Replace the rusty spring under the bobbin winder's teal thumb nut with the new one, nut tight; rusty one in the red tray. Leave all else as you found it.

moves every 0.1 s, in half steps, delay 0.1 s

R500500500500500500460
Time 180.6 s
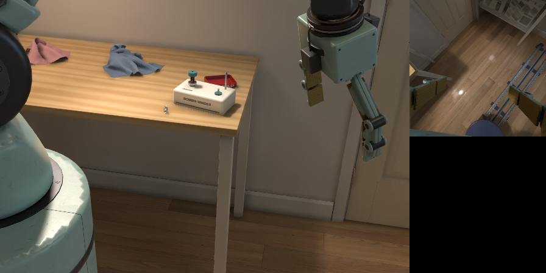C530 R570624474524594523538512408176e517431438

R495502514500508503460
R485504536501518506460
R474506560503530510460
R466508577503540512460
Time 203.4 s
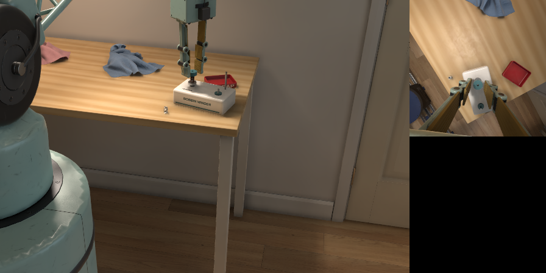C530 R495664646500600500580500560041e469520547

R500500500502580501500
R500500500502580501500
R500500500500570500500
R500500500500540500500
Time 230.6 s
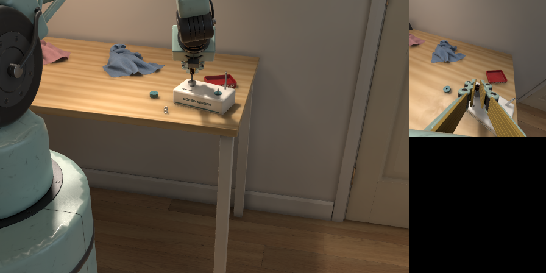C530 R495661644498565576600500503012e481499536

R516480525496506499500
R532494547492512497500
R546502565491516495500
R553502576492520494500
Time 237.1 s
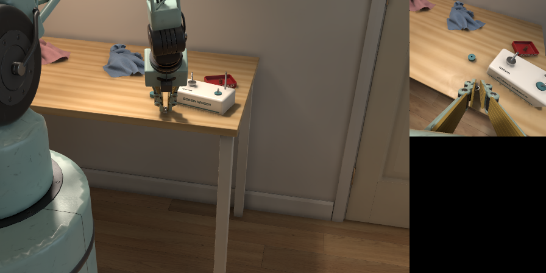C530 R474686624495583556600500509012e469504542

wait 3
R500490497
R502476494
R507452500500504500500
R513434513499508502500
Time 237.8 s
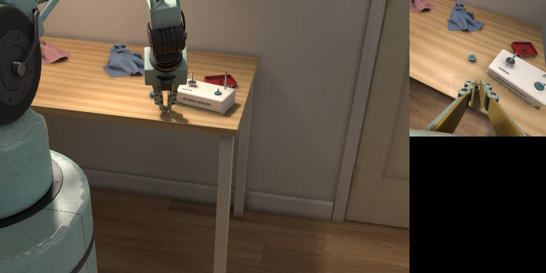C530 R474684624495583556600500509012e469502541

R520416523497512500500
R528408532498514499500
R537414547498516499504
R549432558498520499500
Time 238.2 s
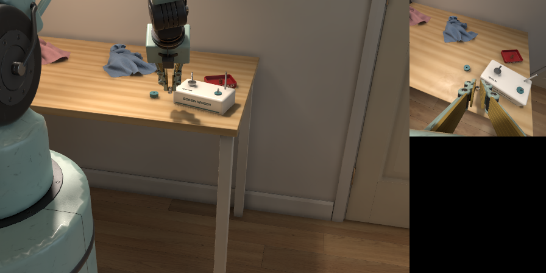C530 R479667628499583556600500501012e468489535

R559460571501520498500
R561484575504518498500
R549504561504514498500
R532512540504510498500
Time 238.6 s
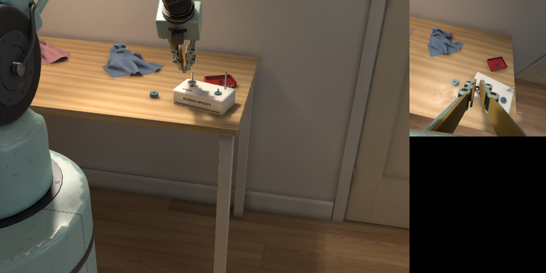C530 R490657641507584554599500487012e468487534

R516506522506504499504
hold
R503502500
hold
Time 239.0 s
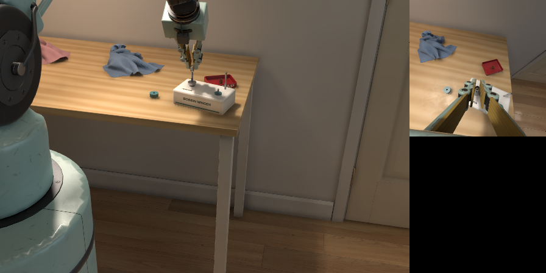C530 R494659647509583556599500483012e469491536

hold
hold
hold
R500504500
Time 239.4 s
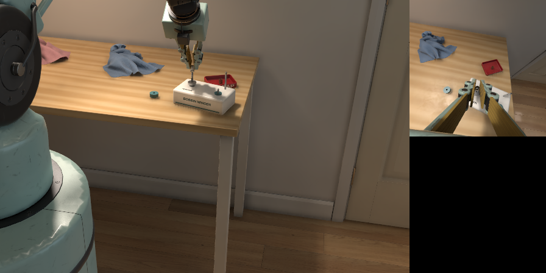C530 R495659646509582556599500483012e469491536

R500506500
R499512502
R500518500
R502530501
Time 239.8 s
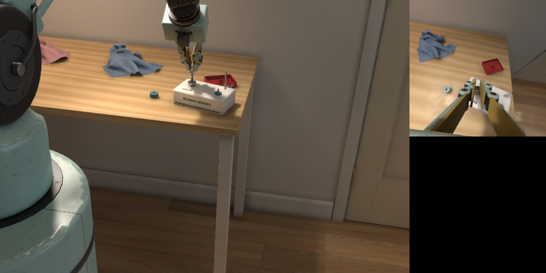C530 R494661646509583556599500483012e469492537

R502538501
R502534501
R500522500
R500508500
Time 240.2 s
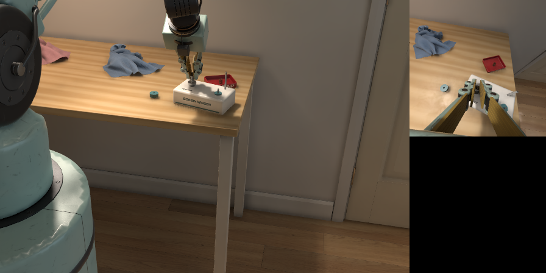C530 R495668647509583556599500483012e470498539

R498504499
hold
hold
R498504499500500500531
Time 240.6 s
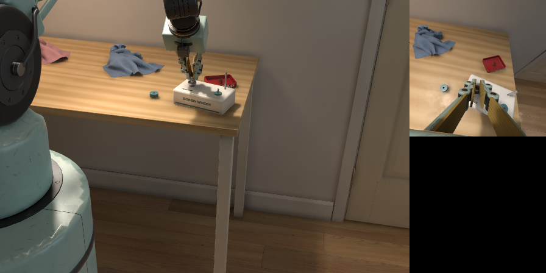C530 R495668647509582556599500483012e470498539

hold
hold
hold
hold
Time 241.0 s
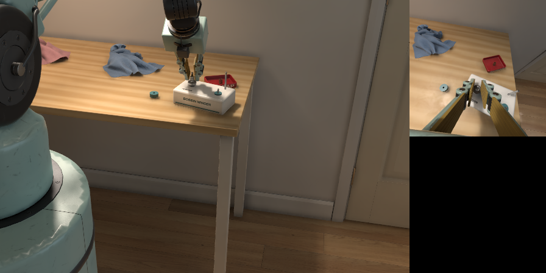C530 R495669646510582556599500483028e470499540

hold
hold
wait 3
R499484494
R497466490497502500500
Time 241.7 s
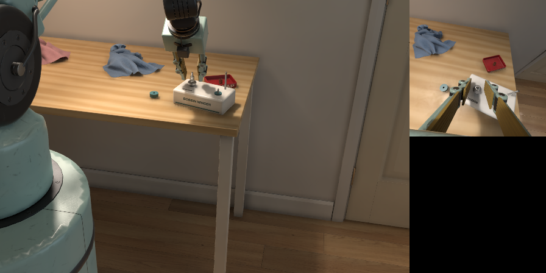C530 R494669646509582556599500483043e470499540

R485452493490504500500
R466454504481506498500
R437464517471508498500
R410478522467508500500
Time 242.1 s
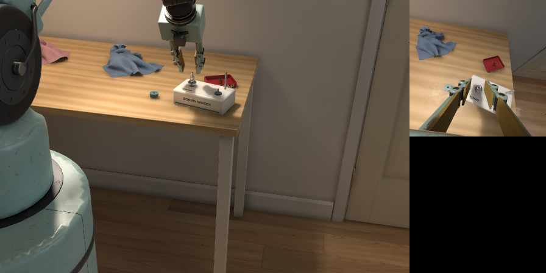C530 R491661646511585551598499481043e466491537

R399496526465506503500
R403512524466506504500
R417534519467508510500
R436554514467508513500
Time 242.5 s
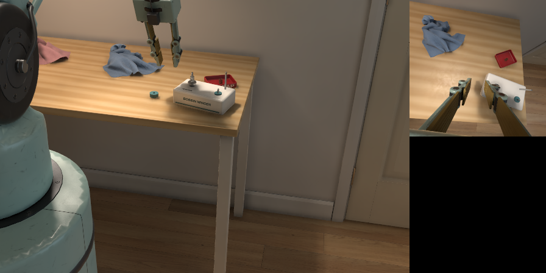C530 R472658650511595528597495477043e451496542

R464572508472508514500
R486582502476510514500
R497578500483508512500
R502564501491504508500
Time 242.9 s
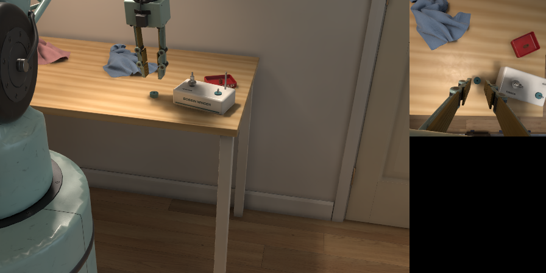C530 R463672652504600505596497471043e448521551

R501536498498502506500
R503514500
R502504501
hold
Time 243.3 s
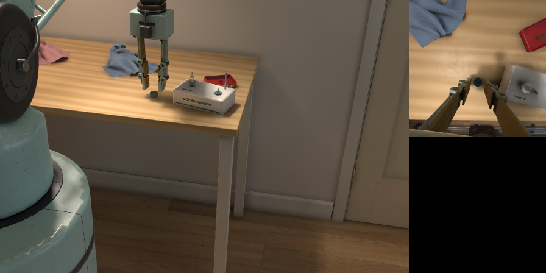C530 R463681652500600499595500468043e450533554

hold
R500508500
R500520500
R500532500
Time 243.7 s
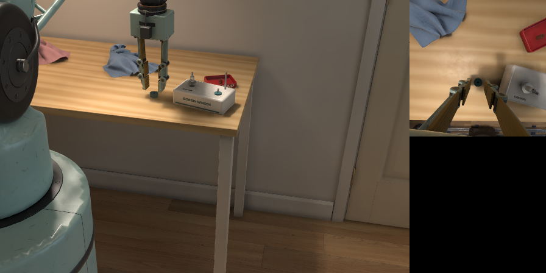C530 R463681652500600500595500469043e451532554

R499532502
R499520502
R500508500
hold
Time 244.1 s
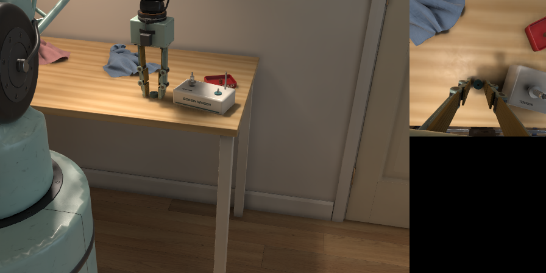C530 R463687652500600500595500469043e451538555

hold
R499502502500500500475
R500500500
hold
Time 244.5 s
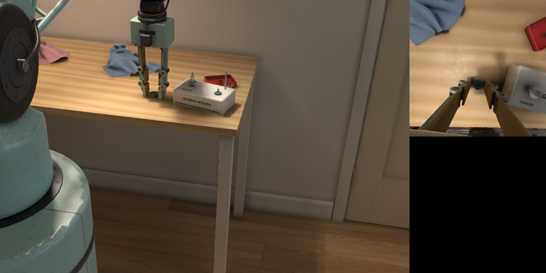C530 R463687652500600500595500469043e451537555

hold
hold
hold
hold
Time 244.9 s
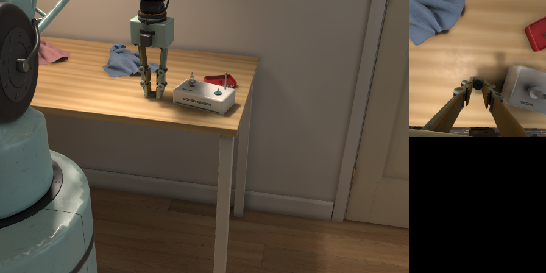C530 R463687652500600500595500469028e451537555

hold
R500488500
R502474501
R508450499
R519434495500502500500
R533414493500504500500
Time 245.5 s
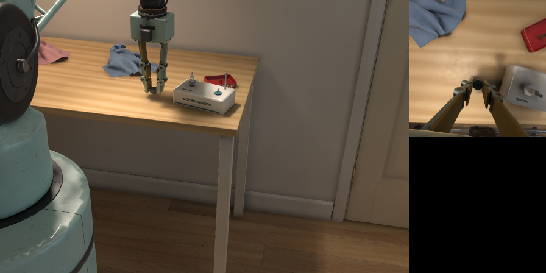C530 R463682652500600501595500469028e451532554

R547408491
R564418489497506500500
R579436485497510500500
R593462484497512500500
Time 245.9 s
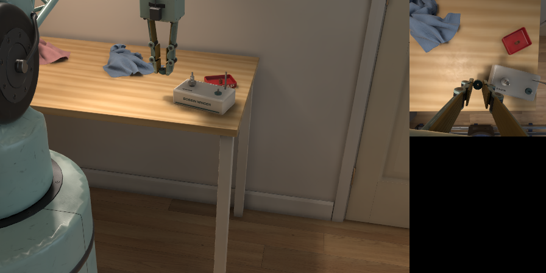C530 R473664650500600502594500466028e456517549

R598486485497512500500
R577508489497508500500
R547516491498504499500
R521512496
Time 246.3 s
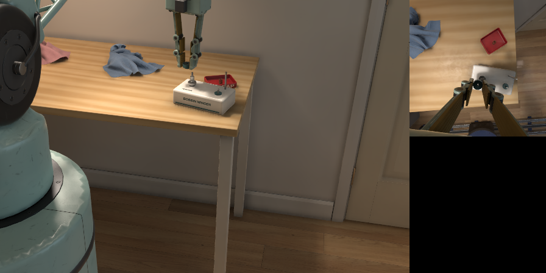C530 R492659647499600500591501458028e468517547

hold
hold
hold
R500502500
